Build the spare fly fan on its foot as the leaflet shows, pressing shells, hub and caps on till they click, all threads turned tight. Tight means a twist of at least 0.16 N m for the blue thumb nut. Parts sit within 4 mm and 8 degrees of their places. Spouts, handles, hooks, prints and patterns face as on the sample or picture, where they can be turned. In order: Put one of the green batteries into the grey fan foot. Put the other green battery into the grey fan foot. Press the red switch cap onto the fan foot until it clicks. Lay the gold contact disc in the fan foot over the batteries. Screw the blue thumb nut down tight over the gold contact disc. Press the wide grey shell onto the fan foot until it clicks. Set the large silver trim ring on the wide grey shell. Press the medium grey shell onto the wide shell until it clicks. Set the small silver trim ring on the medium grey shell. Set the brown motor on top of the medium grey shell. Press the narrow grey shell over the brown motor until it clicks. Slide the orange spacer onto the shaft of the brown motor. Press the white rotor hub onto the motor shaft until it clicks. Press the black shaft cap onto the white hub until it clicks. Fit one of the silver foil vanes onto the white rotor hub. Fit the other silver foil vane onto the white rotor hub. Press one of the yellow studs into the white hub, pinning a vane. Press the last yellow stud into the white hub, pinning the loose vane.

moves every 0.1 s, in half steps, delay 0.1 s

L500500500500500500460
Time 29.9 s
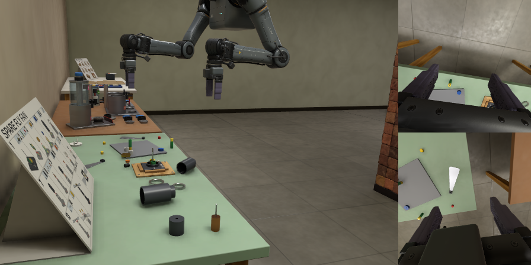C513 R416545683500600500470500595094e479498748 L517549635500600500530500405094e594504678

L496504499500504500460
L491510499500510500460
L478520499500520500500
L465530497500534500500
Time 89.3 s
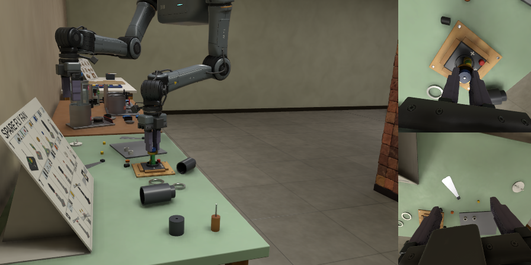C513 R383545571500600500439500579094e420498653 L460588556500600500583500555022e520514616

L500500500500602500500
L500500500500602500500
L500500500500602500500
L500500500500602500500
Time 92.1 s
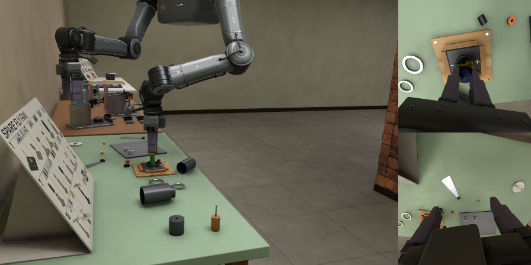C513 R383545571500600500439500579094e420498653 L460588556500600500523500597022e533502559

L498502501500602500500
L498502501500590500500
L498502501500568500500e489470457
L498502501500542500500
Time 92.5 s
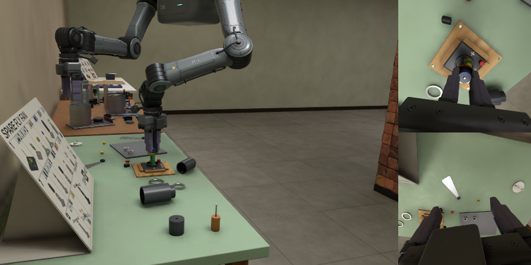C513 R383545571500600500439500579094e420498653 L460588556500600500578500562022e531496551

L500502500500518500500e494486483
hold
hold
hold
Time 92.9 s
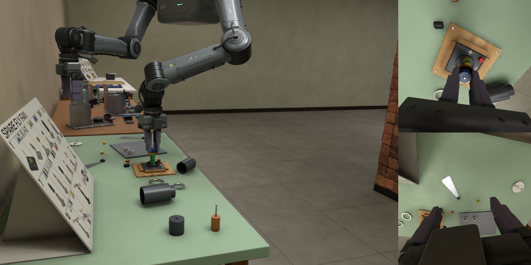C513 R383545571500600500439500579094e420498653 L460588556500600500583500555022e531494548

L498502501500500500511
hold
hold
hold
hold
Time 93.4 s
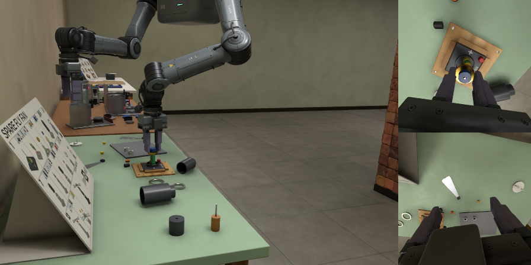C513 R383545571500600500439500579094e420498653 L460589556500600500584500555033e530494548

L500500500
L500500500500486500500
L500500500500464500500
L500500500500438500500
L500500500500414500500
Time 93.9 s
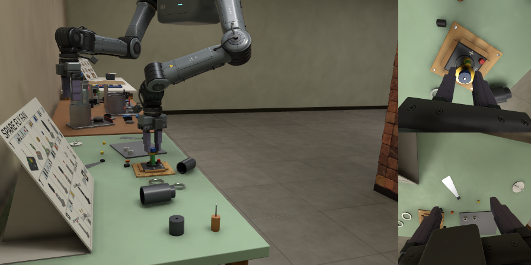C513 R383545571500600500439500579094e420498653 L460589556500600500576500565033e531495549

L500500500500398500500e511526537
L500500500500392500500
L501500502500392500500
L499500498500392500500e505526545
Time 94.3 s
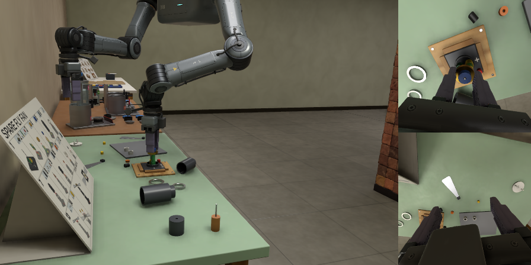C513 R383545571500600500439500579094e420498653 L460589556500600501503499600033e533501558

L497500499500392500500
L501500502499394498500e502528554
L500500500499392498500
L500500500500392500500e496528563
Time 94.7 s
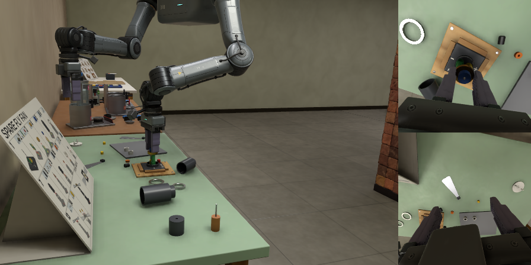C513 R383545571500600500439500579094e420498653 L460589556500600501429500570033e533507570

L500500500498394501500
L501500502499394498500e492524573
L500500500499392498500
L498500501500392500500
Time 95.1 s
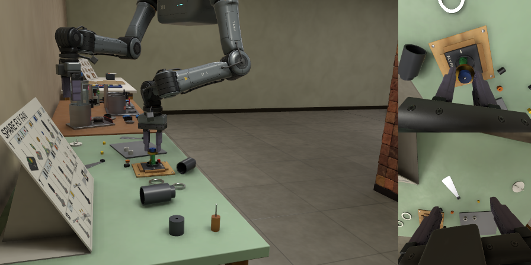C513 R383545571500600500439500579094e420498653 L460589556500600501400500495033e532512586

L500500500498394501500
L500500500499394498500
L500500500499394498500
L497500499498394501500
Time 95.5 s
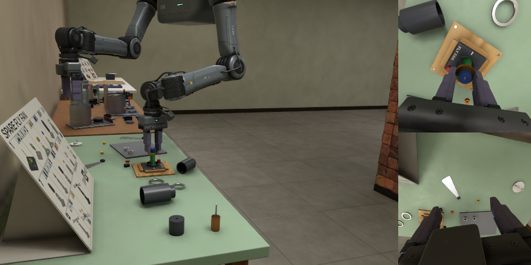C513 R383545571500600500439500579094e420498653 L460589556500600501436501423033e530514599

L502500499498394501500
L500498500500392500500
L498500501500394500500
L497500499499394498500
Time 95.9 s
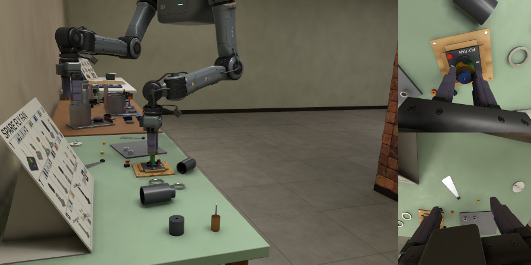C513 R383545571500600500439500579094e420498653 L460589556500600501513501401033e529514608

L502500499499394498500
L500500500498394501500
L500500500498392501500
L500500500500394500500
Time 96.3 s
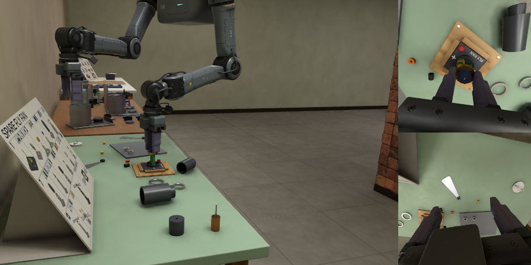C513 R383545571500600500439500579094e420498653 L460589556500600500581500442033e528514612

L500500500500394500500
L499500498499392498500
L499500498499392498500
L499500498500394500500
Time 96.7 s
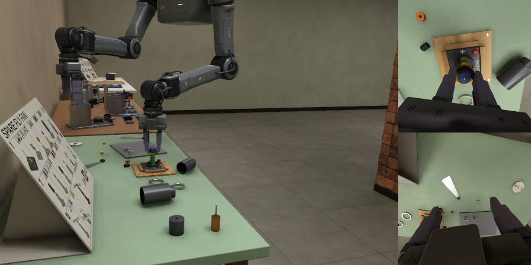C513 R383545571500600500439500579094e420498653 L460589556500600500598500520033e525514614

L500500500500394500500
L501500502499394498500
L500500500499394498500
L499500498500394500500
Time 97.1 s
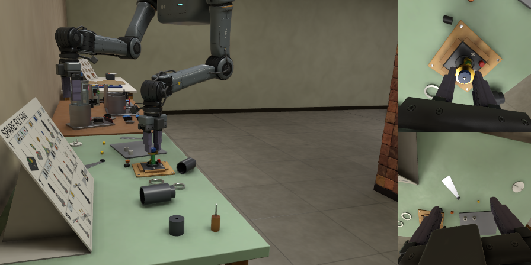C513 R383545571500600500439500579094e420498653 L460589556500600500552500585033e519514616

L500500500500406500500
L501500502499428498500
L500500500499454498500
L500500500500480500500
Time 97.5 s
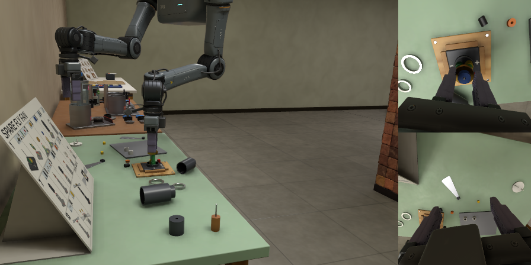C513 R383545571500600500439500579094e420498653 L460589556500600500491500600033e511514619

L500500500
hold
hold
L500500500500502500467
